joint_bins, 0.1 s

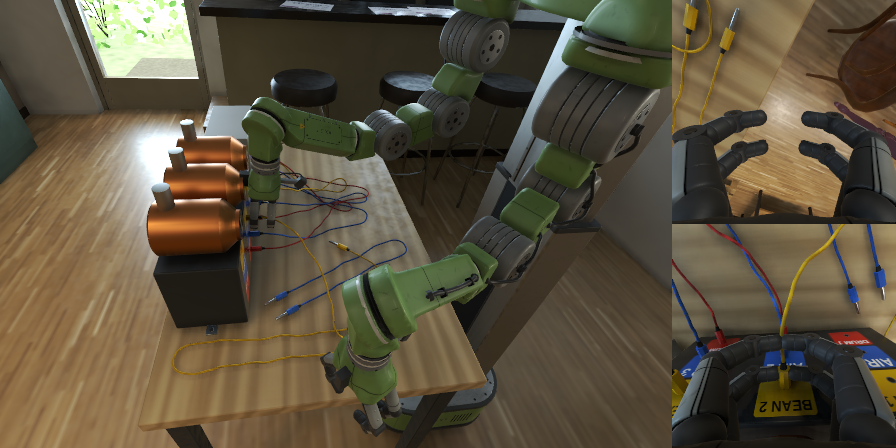R joints -21 14 54 45 128 135 62, 579 -13 126, 11 0 -99, 2 100 1, 0, tips 18 -7 130, 18 4 130, -18 11 128, -18 -12 128. L joints 31 -20 75 59 119 149 28, 420 401 99, 0 0 -100, -49 87 0, 34, tips 18 24 131, 18 -25 131, -18 -25 130, -18 25 131. Torso joints 705. Base. Camera 519 620 672, -14 -74 -66, -99 13 6

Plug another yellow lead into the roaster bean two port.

128 128 128 128 128 128 128 20 128 118 132 128 142 134 128 140 133 128 116 133 128 128 128 128 128 128 128 67 128 128 128 128 128 128 128 128 128 128 128 128 128 128 128 128
